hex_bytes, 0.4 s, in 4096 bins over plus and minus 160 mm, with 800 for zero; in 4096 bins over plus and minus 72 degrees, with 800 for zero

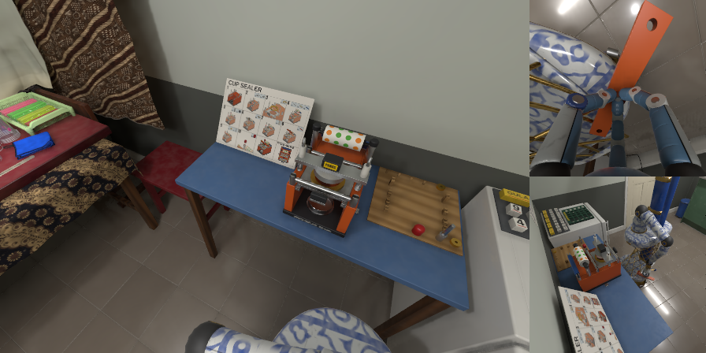R -33 1165 79, 0 100 -1, 0 1 100, 5, tips 0 -11 145, 10 5 146, -8 4 144. Base. Camera 1479, 0 72 69, 100 0 0

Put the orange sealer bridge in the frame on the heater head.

98E8C36A9800800800FF2800800800800800800800800800800800800
